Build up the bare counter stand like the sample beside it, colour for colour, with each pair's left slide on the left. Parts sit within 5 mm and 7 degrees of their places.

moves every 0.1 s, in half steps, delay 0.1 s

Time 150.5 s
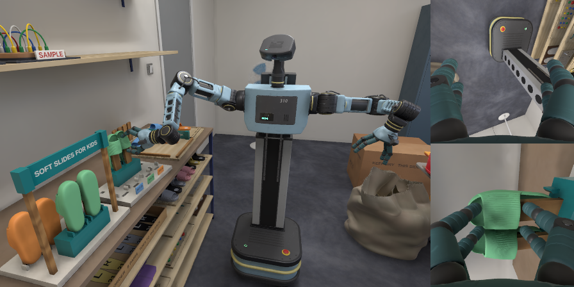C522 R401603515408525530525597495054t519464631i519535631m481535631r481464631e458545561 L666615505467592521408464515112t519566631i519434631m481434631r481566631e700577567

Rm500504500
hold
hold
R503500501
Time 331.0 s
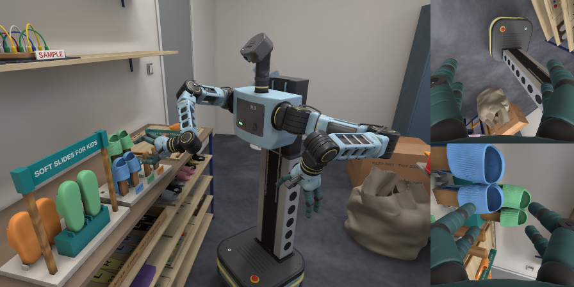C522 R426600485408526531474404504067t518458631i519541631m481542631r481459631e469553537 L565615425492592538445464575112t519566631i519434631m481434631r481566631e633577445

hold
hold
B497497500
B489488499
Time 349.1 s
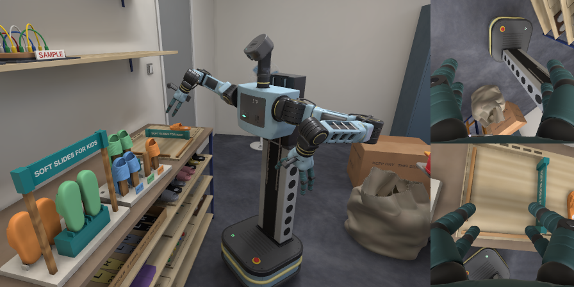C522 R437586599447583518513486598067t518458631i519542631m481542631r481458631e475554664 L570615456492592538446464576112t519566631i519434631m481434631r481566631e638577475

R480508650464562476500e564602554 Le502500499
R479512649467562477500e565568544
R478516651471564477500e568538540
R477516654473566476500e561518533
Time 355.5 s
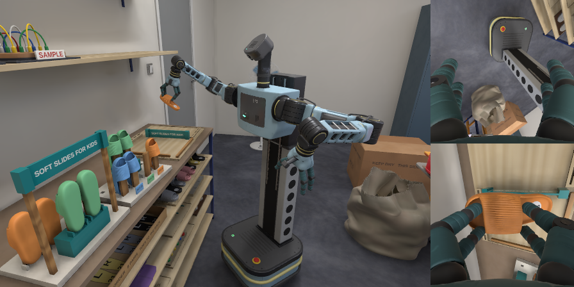C522 R422576644460590517588543480049t518467631i519533631m481533631r481467630e492568678 L570615456492592538446464576112t519566631i519434631m481434631r481566631e638577475

R503466359509502541500
R504472361509500541500
R502476362506500540500e419486440 Le502500499
R502478362505500538500e421468431 Le502500499
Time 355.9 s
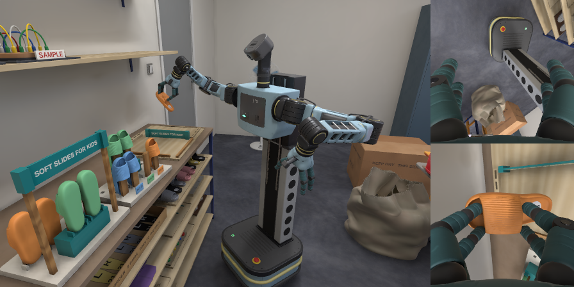C522 R422570621440577522575563482049t518467631i519533631m481533631r481467630e479566670 L570615456492592538446464576112t519566631i519434631m481434631r481566631e638577475

R502478362507500537500e428446423
R502480362510500538500e436426412
R504484361510500538500e443420404
R504488361507500537500e450420393
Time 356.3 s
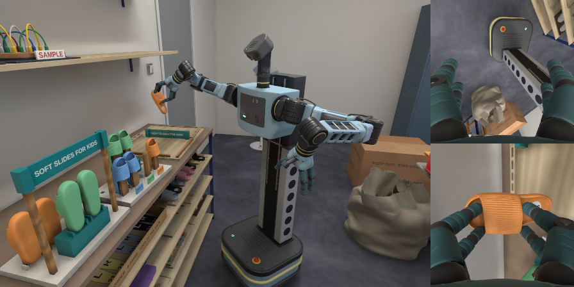C522 R422567598425561526560579485049t518468631i519533631m481533631r481467630e468556656 L570615456492592538446464576112t519566631i519434631m481434631r481566631e638577475

R502492362505500534500e459422379
R502496362506500531500e466428368
R501500360506500531500e479430358
R502504358506498528500e496430352
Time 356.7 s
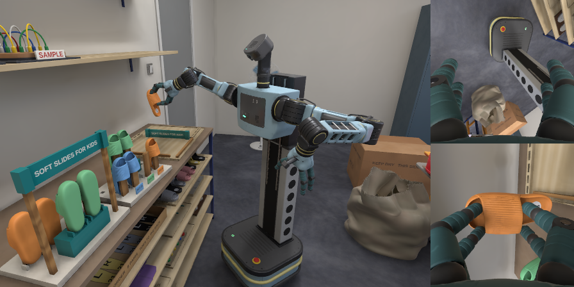C522 R422566574415545529543589488049t518468631i519533631m481533631r481467630e461543635 L570615455492592538446464576112t519566631i519434631m481434631r481566631e638577475

R502506358506498527500i500497499r500502500e514430346
R501508360505498525500e532436343
R502512362503498521500e546448342
R500516363502498517500e544478348
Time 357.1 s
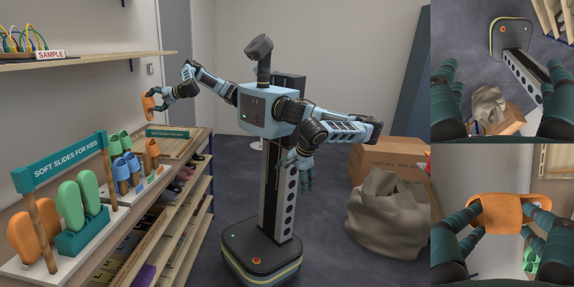C522 R421566553410532530530595491049t518468631i519533631m481533630r481467631e463534615 L570615455492592538446464576112t519566631i519434631m481434631r481566631e638577475

R500520363e537510356
R498530364
R499538366
R500554375
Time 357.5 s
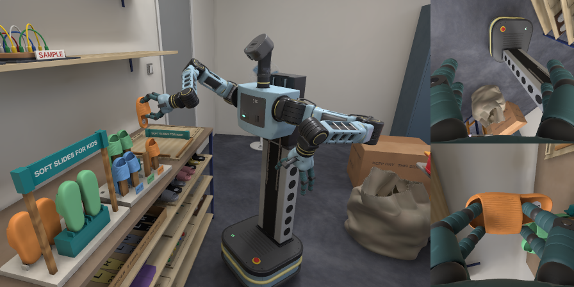C522 R421570528408525531524597492049t518468631i519533631m481533630r481467631e472535585 L570615455492592538446464576112t519566631i519434631m481434631r481566631e638577475

R500570388
R501582422500496500500
R500582459
R502562487
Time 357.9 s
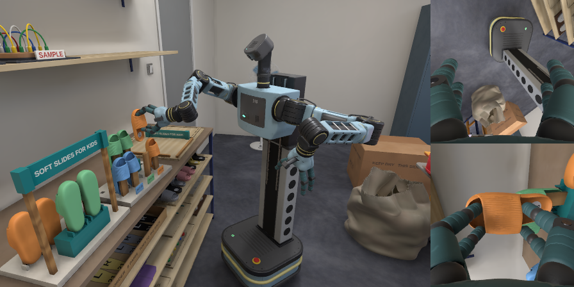C522 R421581512408525530523597492049t518468631i519533631m481533630r481467631e477548570 L570615455492592538446464576112t519566631i519434631m481434631r481566631e638578475

R501536502
hold
hold
R501502502499500498500
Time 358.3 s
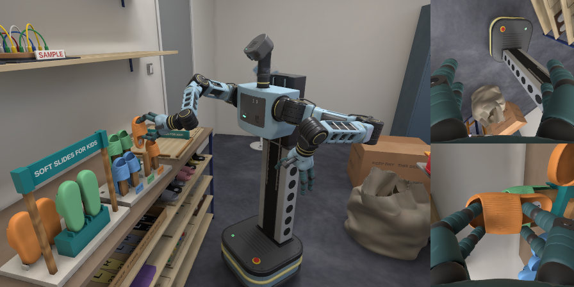C522 R421586512408525530524597492049t518468631i519533631m481533630r481467631e476550569 L570615455492592538446464576112t519566631i519434631m481434631r481566631e638578475

hold
hold
R503520505
R504542507499500498500
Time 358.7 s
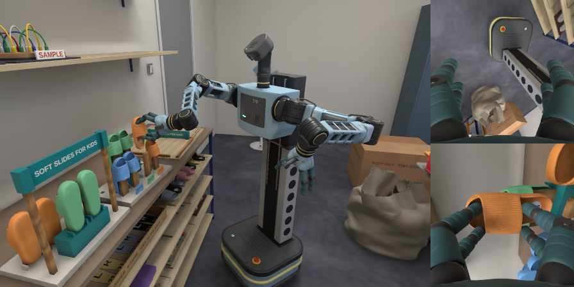C522 R421587512408526530524597492049t518468631i519533631m481533630r481467631e476550569 L570615455492592538446464576112t519566631i519434631m481434631r481566631e638577475

R507566505
R508580502500500500500
R510590501501500502500
R510592501502500504500
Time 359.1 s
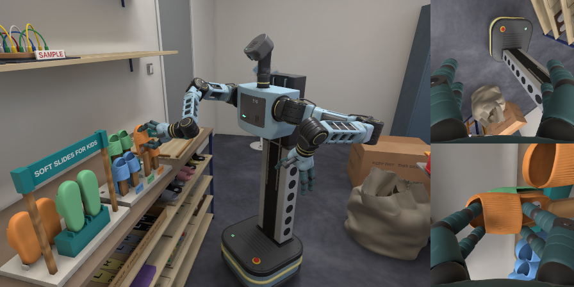C522 R422599512408526530524597492049t518468631i519533631m481533630r481467631e476557567 L570615455492592538446464576112t519566631i519434631m481434631r481566631e638578475

R508586502
R506576503499498503500
R505562504496498500500
R503548505
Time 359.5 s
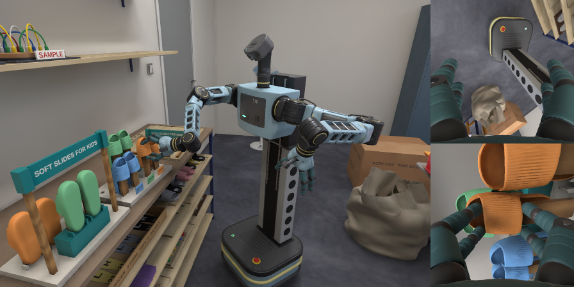C522 R423611512408524530523597493049t518468631i519533631m481533630r481467631e477564565 L570615455492592538446464576112t519566631i519434631m481434631r481566631e638578475

R503534505495500498500
R503522505495500498500
R502512504495500498500
R500504504
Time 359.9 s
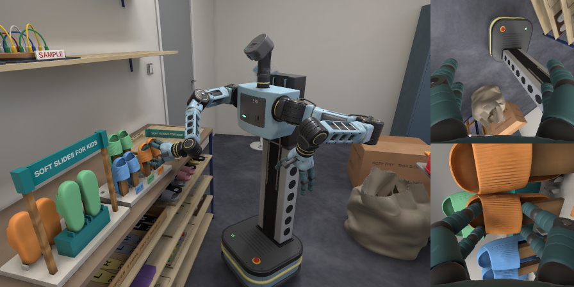C522 R423617512408526529523597490049t518468631i519533631m481533630r481467631e477568565 L570615455492592538446464576112t519566631i519434631m481434631r481566631e638578475

hold
hold
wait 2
R501498506
hold
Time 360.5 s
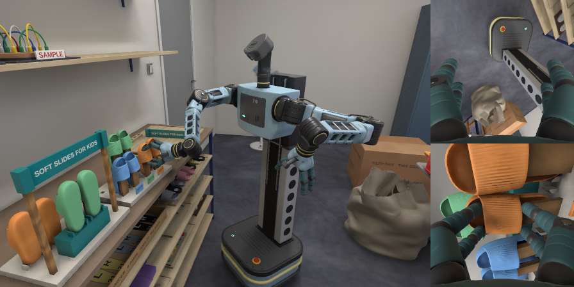C522 R423618512408526528524597489049t518468631i519533631m481533630r481467631e476568565 L570615455492592538446464576112t519566631i519434631m481434631r481566631e638578475

R501498506
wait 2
R502500504m500498500
R502502504499500503500
hold
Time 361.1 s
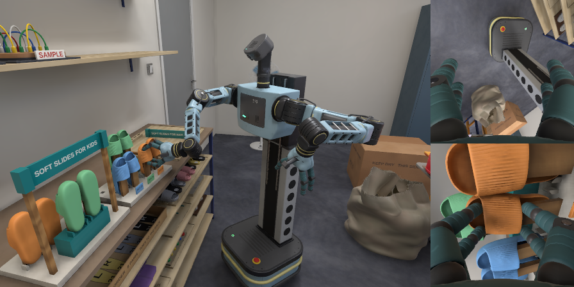C522 R423618513408526528524596489048t518468631i519533631m481533630r481467631e476567565 L570615455492592538446464576112t519566631i519434631m481434631r481566631e638578475

hold
hold
Ri500498500m500499500
Rt500501500i500499500r500501500
Rt500499500i500501500m500501500r500499500
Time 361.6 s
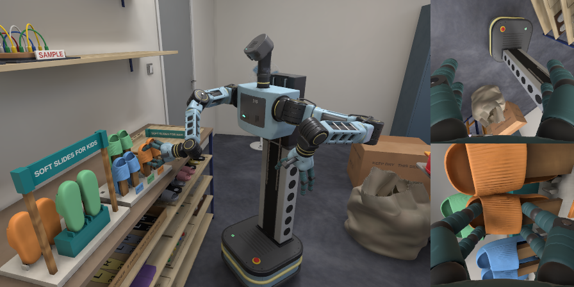C522 R423618513407525528523597489049t518468631i519533631m481533631r481467631e476568565 L570615455492592538446464576112t519566631i519434631m481434631r481566631e638578475

Rt500498500i500502500m500502500r500498500
hold
hold
Rt500494500i500506500m500506500r500494500
hold
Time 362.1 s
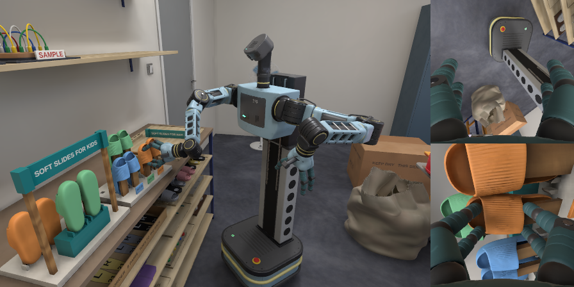C522 R423618513407525528523597489054t518465631i519535631m481535631r481465631e476568565 L570615455492592538446464576112t519566631i519434631m481434631r481566631e638578475

hold
hold
hold
R501500502
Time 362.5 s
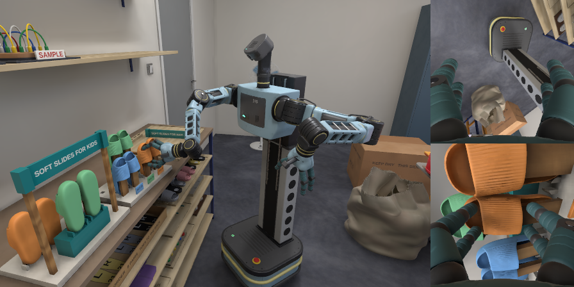C522 R423618513407525528523597489063t518461631i519540631m481540631r481461631e476568565 L570615455492592538446464576112t519566631i519434631m481434631r481566631e638578475

R503500501
R504500500
R505500502t500497500i500502500m500502500r500497500
R507500501
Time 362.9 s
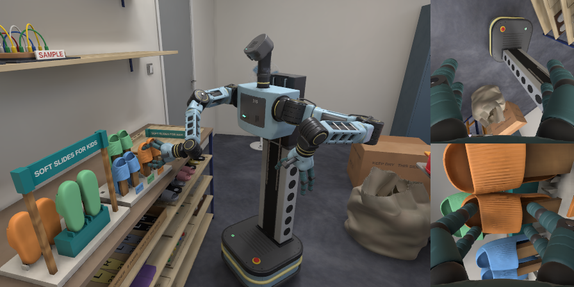C522 R424618512407525528523597489063t518460631i519540631m481540631r481460631e477568565 L570615455492592538446464576112t519566631i519434631m481434631r481566631e638578475

R509498500i500502500
R520498496
R535496492
R549496489
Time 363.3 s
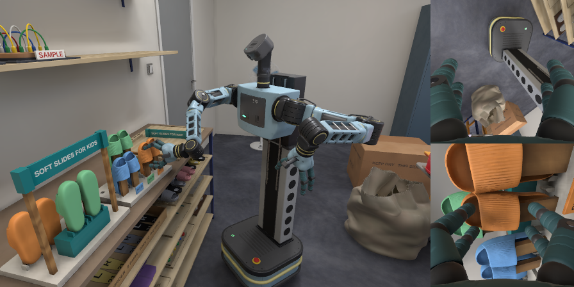C522 R426618511407525528523597489067t518458631i519541631m481541631r481458631e478568564 L570615455492592538446464576112t519566631i519434631m481434631r481566631e638578475

R554496486
R542496489
hold
hold
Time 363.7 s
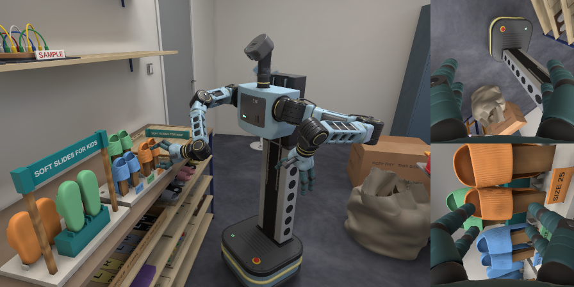C522 R433618509407525528523597489067t518458631i519541631m481542631r481458631e480568562 L570615455492592538446464576112t519566631i519434631m481434631r481566631e638578475

hold
hold
hold
R515488506512496489500t500513500i500488500m500487500r500513500
R527480508528492476500
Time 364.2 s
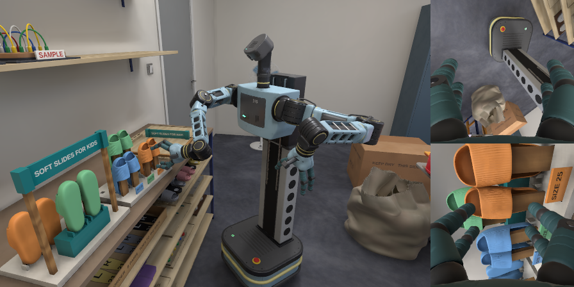C522 R434618509407525528523597489067t518458631i519541631m481541631r481458631e480568562 L570615455492592538446464576112t519566631i519434631m481434631r481566631e638578475

R534472520543486463500t500512500i500488500m500488500r500512500
R533472532553480455500t500512500i500488500m500488500r500512500
R529476544555474451500t500511500i500488500m500488500r500512500
R522480549557470450500t500502500i500496500m500496500r500504500
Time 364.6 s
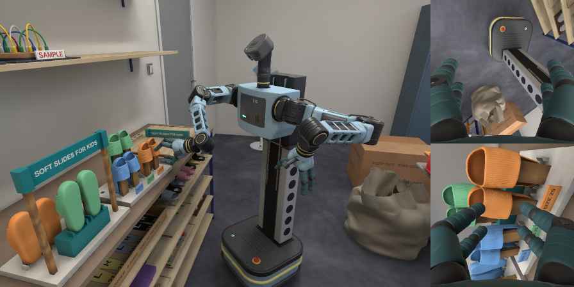C522 R439614512411537528542590515036t518474631i519527631m481527631r481473631e476559566 L570615455492592538446464576112t519566631i519434631m481434631r481566631e638577475

R519484556557468450500t500511496i500481494m500481494r500519494
R516486558557464450500t500502500i500497500m500497500r500503500
R513488561554462450500t500513496i500481493m500482493r500518493
R510490563553458451500t500499502i500504502m500504502r500496502
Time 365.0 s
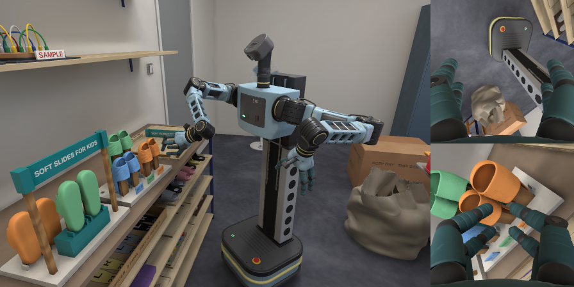C522 R442612520419552526558564550017t518482629i519515629m481515629r481485629e470551576 L570615455492592538446464576112t519566631i519434631m481434631r481566631e638577475

R508494564550456450500t500505499i500491498m500491498r500509498
R509496566550454450500t500495503i500508504m500508504r500492504
R507498567548452451500
R507498567545448453500
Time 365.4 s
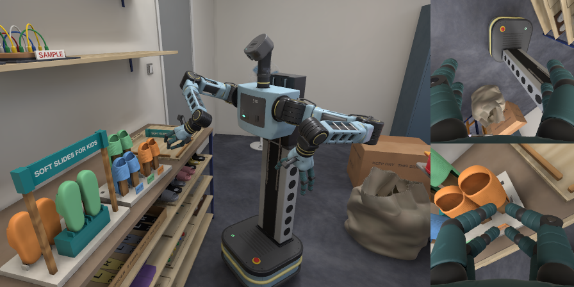C522 R444611529428565524556533576009t518486629i519511629m481511628r481489628e465547585 L570615455492592538446464576112t519566631i519434631m481434631r481566631e638577475

R504500566541446455500
R503502567538444454500i500502500
R503502567537442455500
R503504567534438454500m500501500
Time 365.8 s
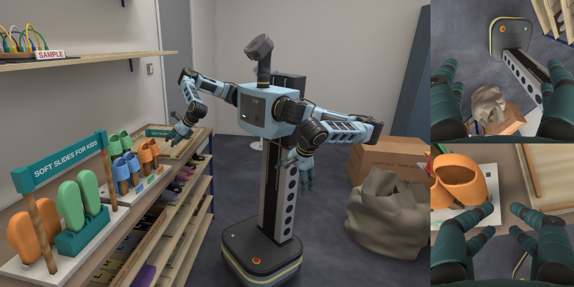C522 R445612541442579521529496596020t518482631i519518631m481518631r481482631e460544603 L570615455492592538446464576112t519566631i519434631m481434631r481566631e638577475

R504506569531436456500
R501508568529436457500
R501512568527434458500
R501514568523432458500
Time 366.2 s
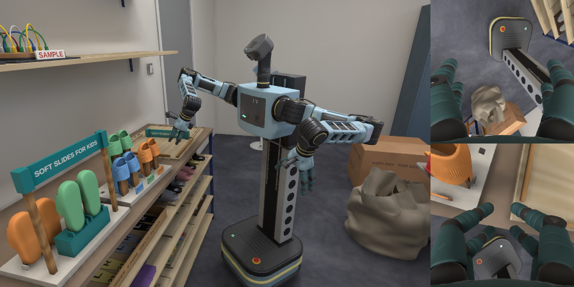C522 R445613551454587517495478597020t518482631i519518631m481518631r481482631e458545614 L570615455492592538446464576112t519566631i519434631m481434631r481566631e638577475

R500516566521430459500
R500518566516428459500
R499522564513428461500
R499526564510428460500
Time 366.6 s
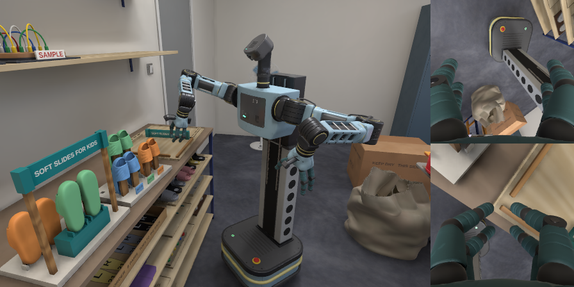C522 R446616563472595513447474580020t518482631i519518631m481519631r481482631e458551633 L570615455492592538446464576112t519566631i519434631m481434631r481566631e638577475

R498532563507426462500
R496538559505424463500
R498550554500424466500e516534555
R498560547499428469500
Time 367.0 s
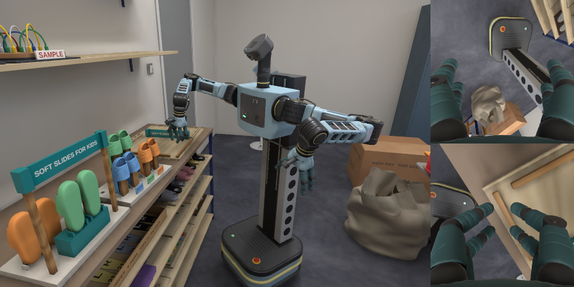C522 R446622573489599508414487549020t518482631i519518631m481519631r481482631e460557644 L570615455492592538446464576112t519566631i519434631m481434631r481566631e638577475

R499568532496444477500
R501570518498464483500
R500552509
hold
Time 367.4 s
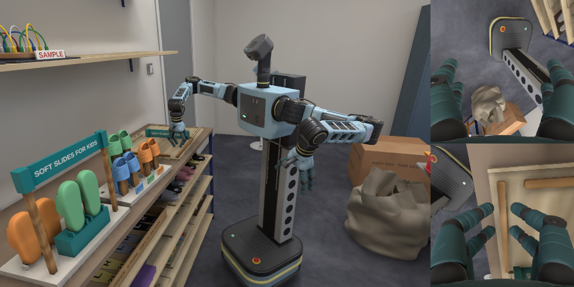C522 R446632577500600505403499522020t518482631i519518631m481519631r481482631e461561648 L570615456492592538446464576112t519566631i519434631m481434631r481566631e638578475

hold
hold
hold
hold
hold
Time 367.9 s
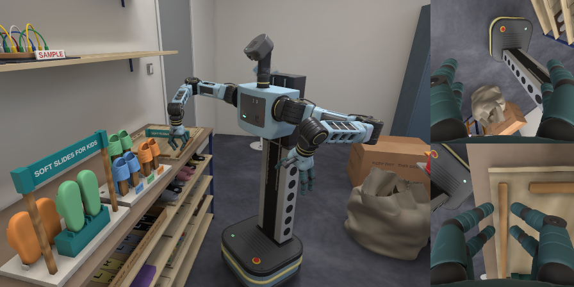C522 R445635578502600505402501520020t518482631i519518631m481519631r481482631e461562647 L570615455492592538446464576112t519566631i519434631m481434631r481566631e638578475

R500500500
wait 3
R500520500498498501500
R499540498499496503500
R500550500
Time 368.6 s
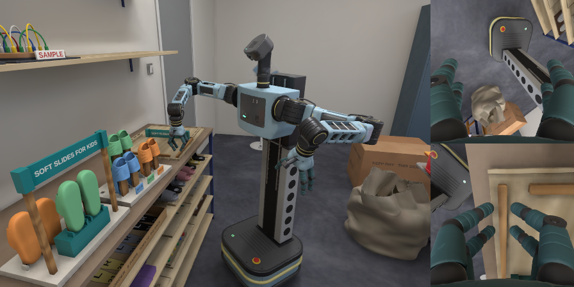C522 R445638577501600505402500519020t518482631i519518631m481519631r481482631e460563647 L570615455492592538446464576112t519566631i519434631m481434631r481566631e638578475

R500544500
R501528502
hold
hold
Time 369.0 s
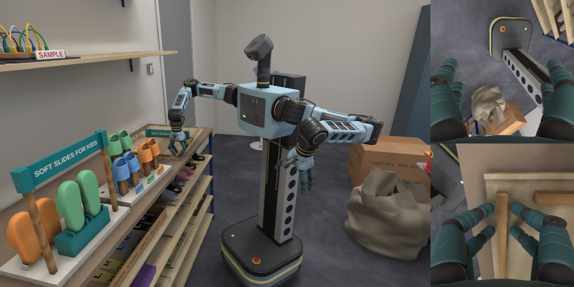C522 R445644577501600505402500518020t518482631i519518631m481519631r481482631e460564645 L570615455492592538446464576112t519566631i519434631m481434631r481566631e638578475

Rt500505500i500495500m500495500r500505500
hold
Rt500505500i500495500m500495500r500505500
Rt500506500i500495500m500495500r500505500
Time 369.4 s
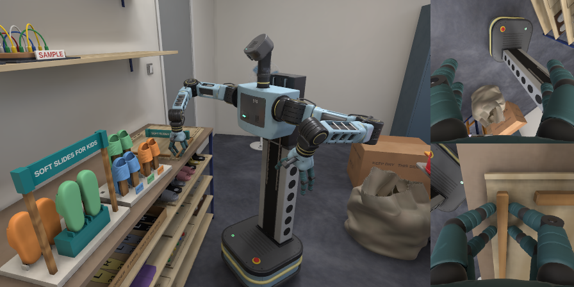C522 R445644577501600505402500518013t518485631i519515631m481515631r481485631e460564645 L570615455492592538446464576112t519566631i519434631m481434631r481566631e638578475

Rt500501500i500499500m500499500r500501500
Rt500505498i500492497m500492497r500508497
Rt500510495i500484493m500484493r500515493
Rt500513494i500480490m500480490r500520490
R501498502i500481491r500519491
R501482502t500511495m500482491
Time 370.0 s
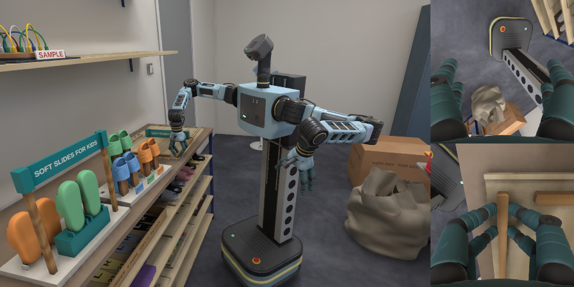C522 R445644577501600505402500518008t518488631i519513631m481513631r481488631e460564645 L570615455492592538446464576112t519566631i519434631m481434631r481566631e638578475

R501462502
R501440502
R504424503e508474507
R507406501
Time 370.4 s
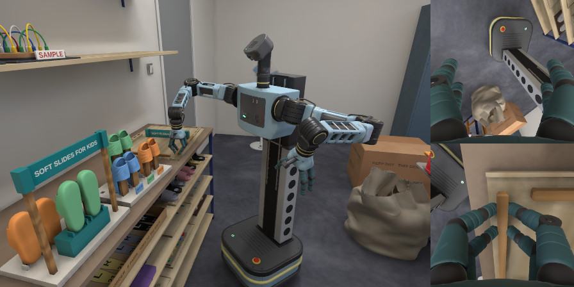C522 R445637577500600505402500518008t518488630i519513631m481512631r481488631e461562647 L570615455492592538446464576112t519566631i519434631m481434631r481566631e638578475

R513388499
R520374496
R526366497
R528362496
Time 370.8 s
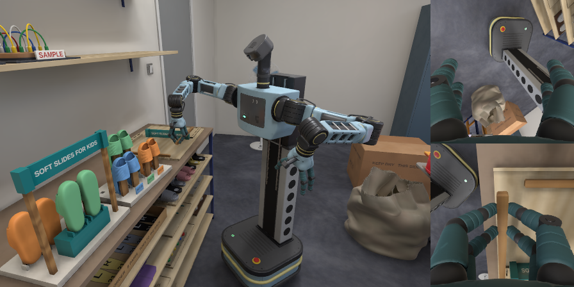C522 R447622577500600505402499518008t518488630i519513631m481512631r481488631e462558649 L570615455492592538446464576112t519566631i519434631m481434631r481566631e638578475

R528362496e510450492
R526378497
R521398497
R515436499
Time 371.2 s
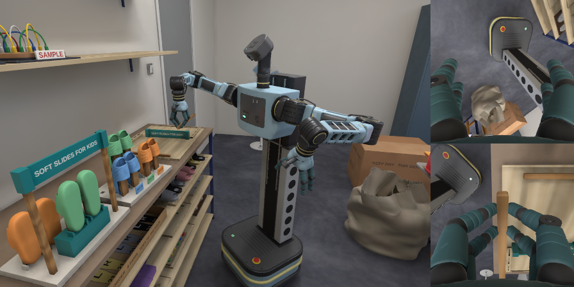C522 R451599576500600505402499518008t518488630i519513631m481512631r481488631e464551649 L570615455492592538446464576112t519566631i519434631m481434631r481566631e638578475

hold
hold
R501496502
hold
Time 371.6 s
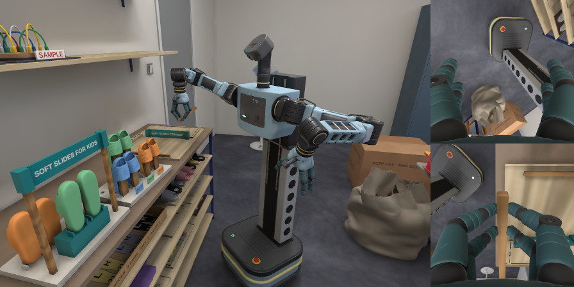C522 R453591575500600505402499518008t518488630i519513631m481512631r481488631e465548647 L570615455492592538446464576112t519566631i519434631m481434631r481566631e638578475

hold
B502502499
B509506495
B518513489
